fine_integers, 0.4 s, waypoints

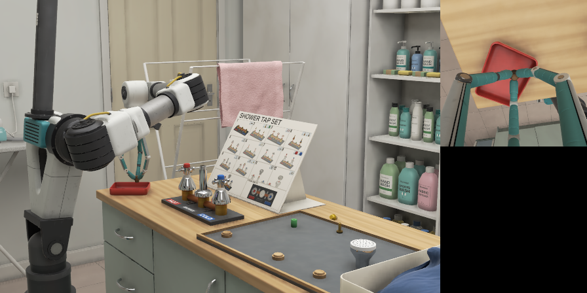R 427 255 941, 0 0 -100, -69 -72 0, 8, tips 0 -9 199, 10 5 199, -9 6 199. Base. Camera -575 -1606 1430, 58 79 -18, 81 -59 -1
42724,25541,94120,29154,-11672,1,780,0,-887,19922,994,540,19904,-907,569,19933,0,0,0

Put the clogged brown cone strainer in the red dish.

42920,25622,93366,29152,-11670,-2,0,0,-73,19668,-286,-72,19406,312,-119,19457,8,10,-1
